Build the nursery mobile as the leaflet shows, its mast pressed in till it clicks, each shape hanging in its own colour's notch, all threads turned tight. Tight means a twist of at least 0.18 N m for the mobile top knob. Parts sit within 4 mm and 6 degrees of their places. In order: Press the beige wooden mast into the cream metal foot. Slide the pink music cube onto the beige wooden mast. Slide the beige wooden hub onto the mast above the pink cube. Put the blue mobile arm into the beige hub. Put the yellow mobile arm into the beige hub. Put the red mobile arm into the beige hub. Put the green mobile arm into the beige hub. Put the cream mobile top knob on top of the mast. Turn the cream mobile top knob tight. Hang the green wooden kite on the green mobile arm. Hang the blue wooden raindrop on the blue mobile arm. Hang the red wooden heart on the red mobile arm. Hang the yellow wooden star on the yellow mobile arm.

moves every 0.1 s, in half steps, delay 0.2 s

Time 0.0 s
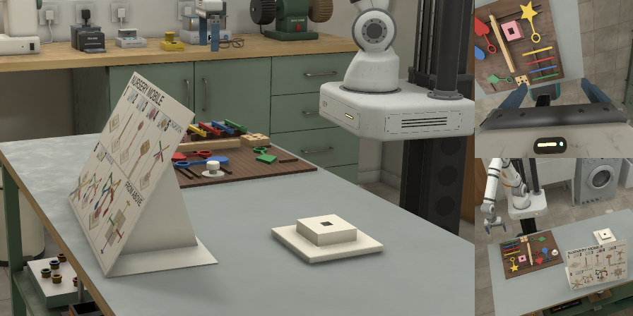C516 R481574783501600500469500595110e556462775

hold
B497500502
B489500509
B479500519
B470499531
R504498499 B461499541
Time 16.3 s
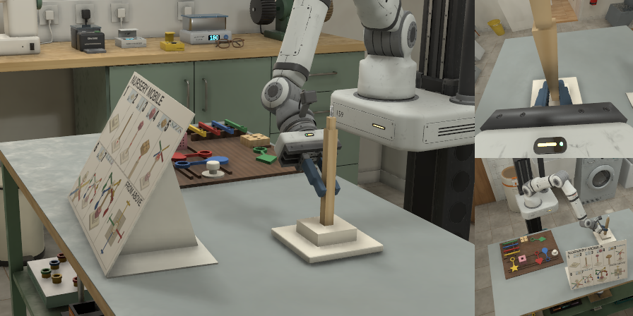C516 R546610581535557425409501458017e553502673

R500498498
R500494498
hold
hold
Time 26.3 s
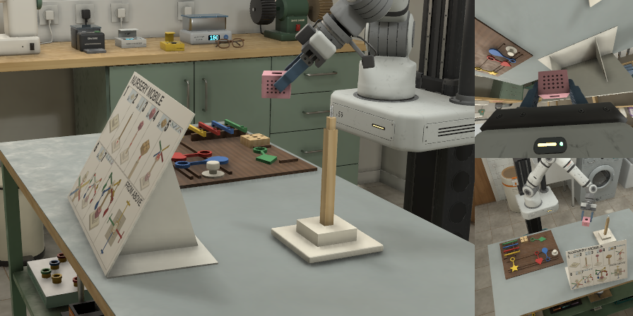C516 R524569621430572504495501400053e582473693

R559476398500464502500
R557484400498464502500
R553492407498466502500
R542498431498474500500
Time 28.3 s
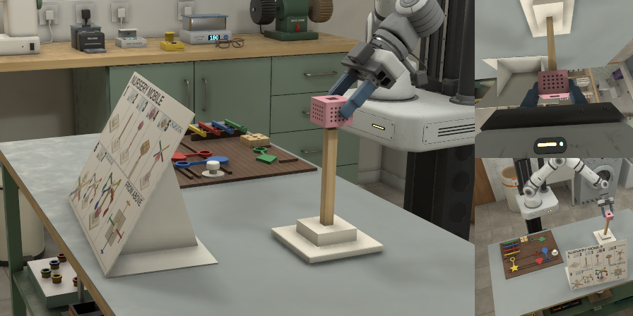C516 R546574583436571471541500409053e589483679

hold
R500500500
R500502500
R500506500
R502508500
R502508500
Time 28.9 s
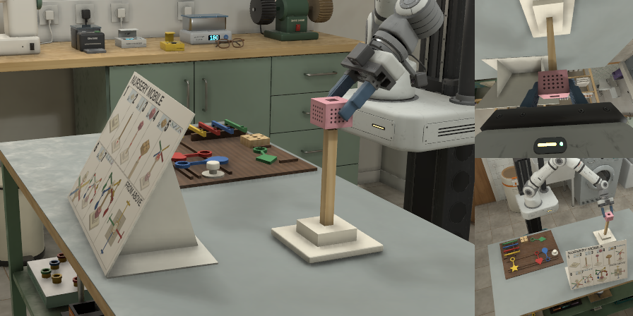C516 R545574583436571471541500409053e589483679

R500508500
R500510500
R500508500
R500506500
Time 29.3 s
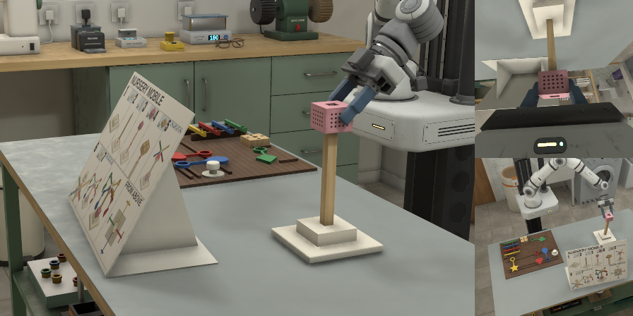C516 R546576583436571471541500409053e589483678

R500504502
hold
hold
hold
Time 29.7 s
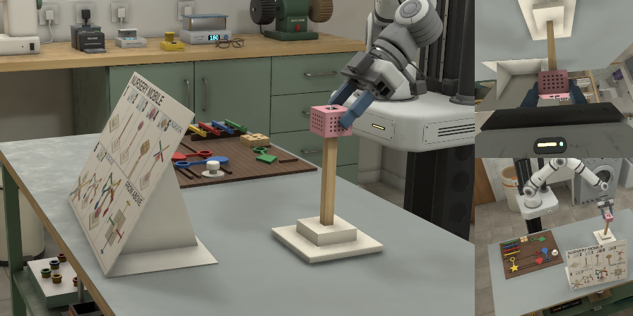C516 R545578583436571471541500409053e589484677

R502510500
R502526500
R500550500
R500570500
R500582500
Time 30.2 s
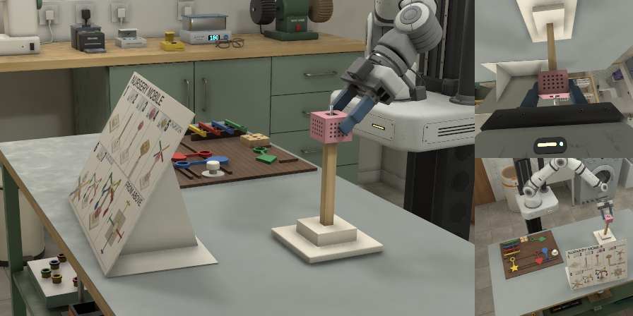C516 R546582583436571471541500409053e589485676

R500586500
R500586500
R500584500
R502582500
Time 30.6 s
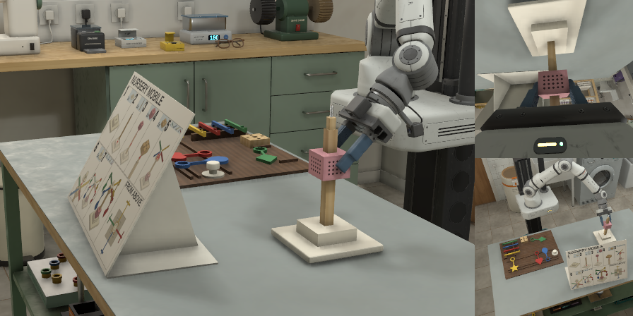C516 R545602583436571471541500409053e588495667

R502576500
R500558502
R500536502
R500516500
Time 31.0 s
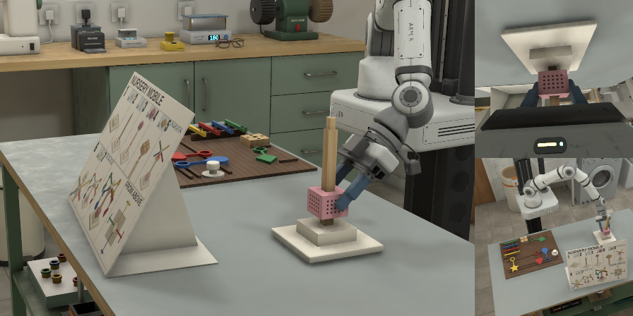C516 R546617583436571471541500409053e588503662

hold
hold
hold
R500500500500500500522
hold
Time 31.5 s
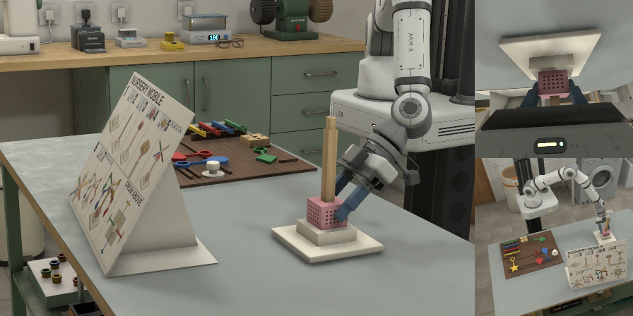C516 R545620583436571471541500409053e588507660

hold
hold
hold
hold
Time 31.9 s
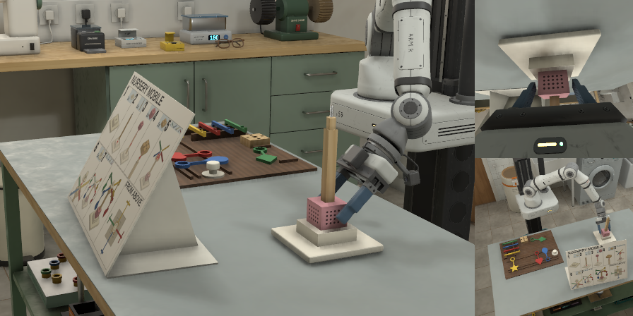C516 R545620583436571471541500409075e588507659

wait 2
R511488506
R522476511500500500503
R539458519
R547448531504504499500
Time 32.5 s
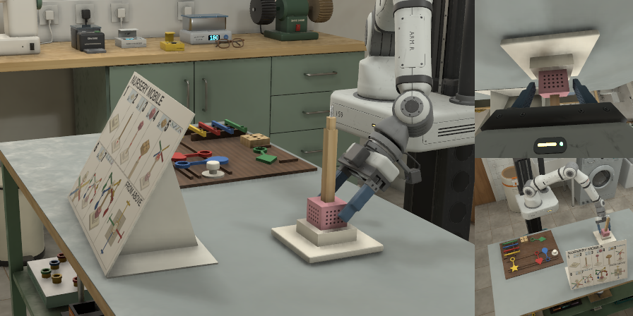C516 R547618584436571471541500409075e588506660

R539448556511512494500
R525458583517522489500
R508472602519528486500
R498484610522530484500
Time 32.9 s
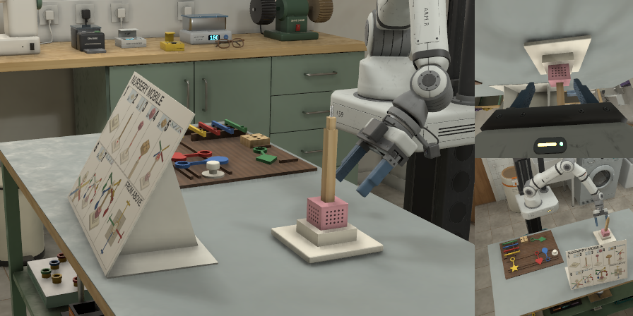C516 R556607595436575481533505406078e594493668

R489490614520530484500
R485494615518530482500
R481498615517530479500
R479502614515530479500
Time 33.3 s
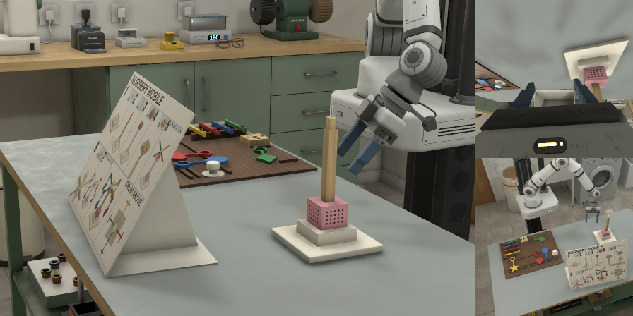C516 R555604619445583505514515402078e591485677

R475504613513530478500
R475506613511528476500
R474508611508528475500
R472508609505530477500
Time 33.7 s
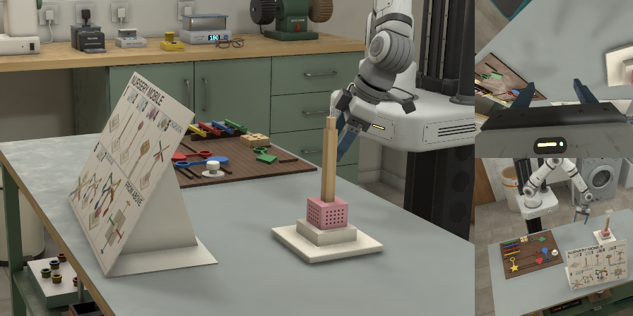C516 R550605643462590523497523403078e583478685

R473508607503530476500
R471510604499528475500
R469512604497528477500
R468514601495530478500
